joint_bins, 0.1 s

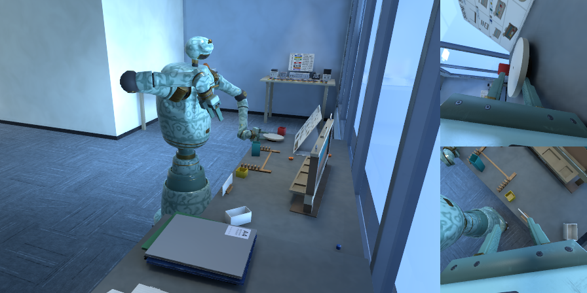R joints 58 111 -38 135 145 -77 -7, 326 -332 382, 25 40 -88, 84 -54 -1, 56. L joints 61 52 -124 91 25 -117 101, 429 498 43, 67 72 -19, -13 -15 -98, 36. Torso joints 318. Base. Camera 786 -1632 744, -30 89 -35, 95 33 2

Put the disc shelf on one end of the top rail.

128 128 128 128 128 128 128 130 128 128 128 128 128 128 128 28 128 128 128 128
